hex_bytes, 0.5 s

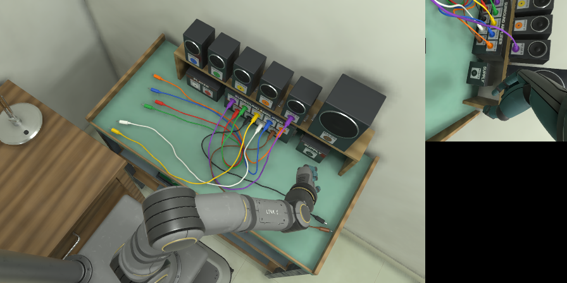R 282 908 258, 66 75 8, -8 -4 100, 14, tips 13 21 104, 13 58 106, 5 37 62. Base. Camera 1062, 0 92 38, 100 0 0

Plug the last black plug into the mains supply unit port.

93557EB72AE6785B5CD3D800800800800800800800800800800800800
